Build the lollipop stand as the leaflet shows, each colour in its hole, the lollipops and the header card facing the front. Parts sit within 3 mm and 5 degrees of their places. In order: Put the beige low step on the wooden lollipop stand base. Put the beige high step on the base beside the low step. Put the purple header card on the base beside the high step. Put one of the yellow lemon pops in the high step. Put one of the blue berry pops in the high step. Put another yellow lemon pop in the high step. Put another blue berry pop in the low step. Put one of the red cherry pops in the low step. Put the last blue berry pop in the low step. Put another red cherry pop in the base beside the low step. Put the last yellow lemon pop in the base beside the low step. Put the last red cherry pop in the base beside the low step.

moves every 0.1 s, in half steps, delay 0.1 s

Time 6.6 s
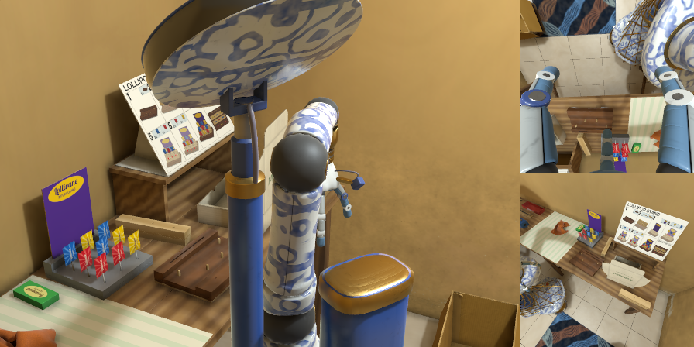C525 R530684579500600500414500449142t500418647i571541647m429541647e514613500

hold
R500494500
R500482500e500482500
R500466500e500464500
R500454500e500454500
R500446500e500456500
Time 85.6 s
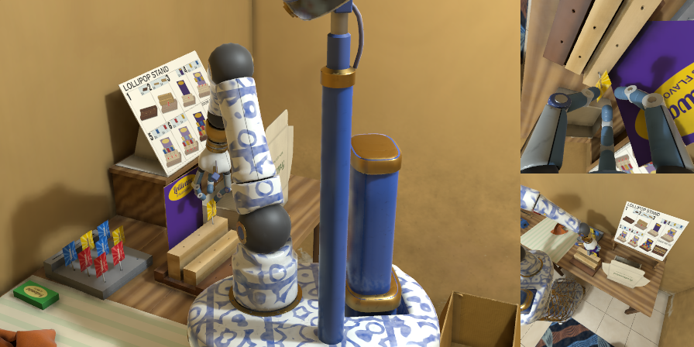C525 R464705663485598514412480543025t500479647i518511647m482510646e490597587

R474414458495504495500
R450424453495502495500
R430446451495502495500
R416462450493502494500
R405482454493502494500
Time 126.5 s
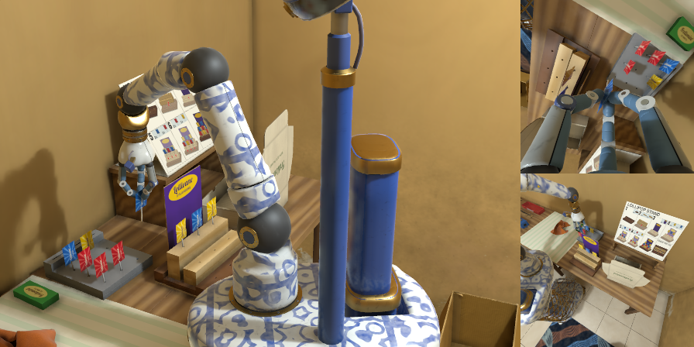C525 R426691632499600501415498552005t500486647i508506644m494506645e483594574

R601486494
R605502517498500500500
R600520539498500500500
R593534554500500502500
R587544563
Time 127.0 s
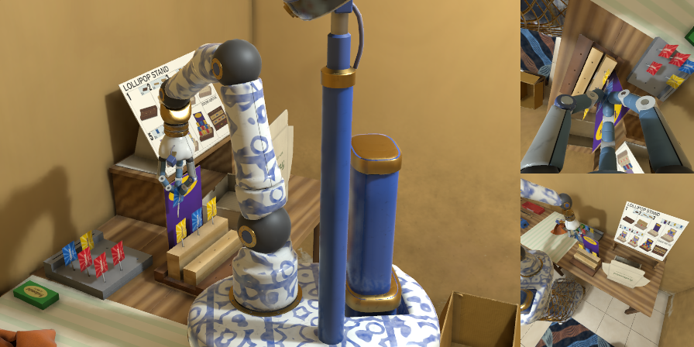C525 R452691634497600500415497553005t500486647i507506644m494506645e493592571

R581550565500500502500
R574556566
R570558567
R561560561500502500500
R549558551
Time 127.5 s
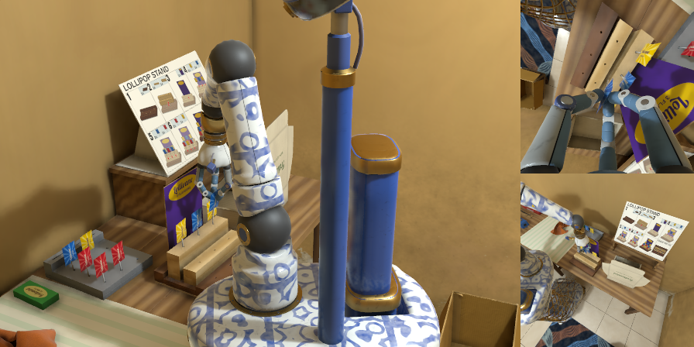C525 R471704651495600499415496553005t500486647i507506644m494506645e489597587

R535550538502500500500
R522542523
R512532513
R507524506
R506516501
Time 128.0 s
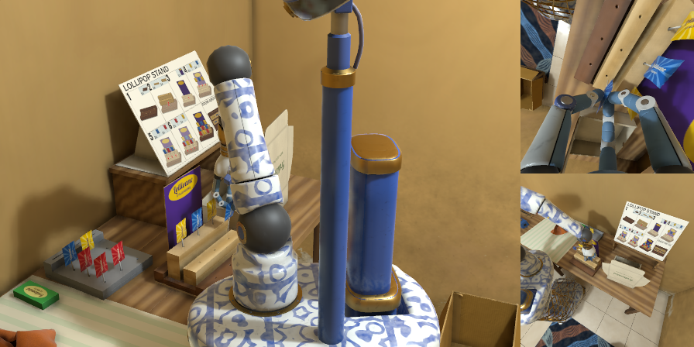C525 R478715658495600499415496553005t500486647i507506644m494506645e488602597

R502510500
R502506500
hold
hold
hold
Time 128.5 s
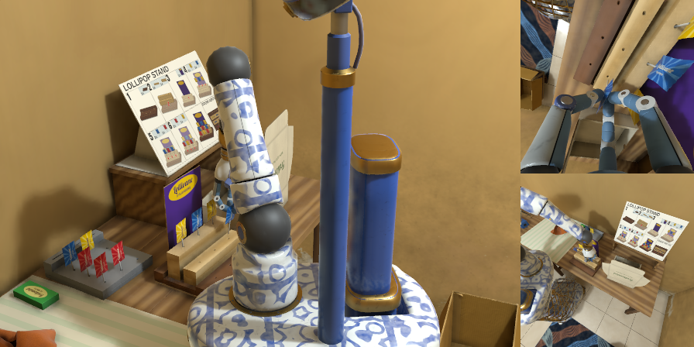C525 R478717658495600500415496553005t500486647i507506644m494506645e488602597

R502504500
R500506498m504492496
R501510496500498498500
R501512494i495495497m506494496
R503512496
R502514500
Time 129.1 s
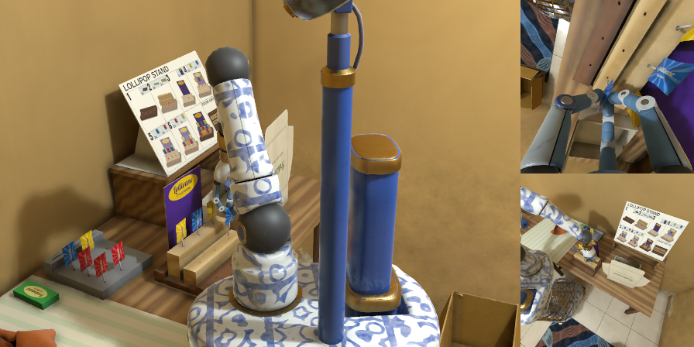C525 R477719658496600500415496552005t500486647i507506644m494506645e487602597

R502514502
R501512504
R501512504500500502500
R501512504499500504500
R499512504499500506500
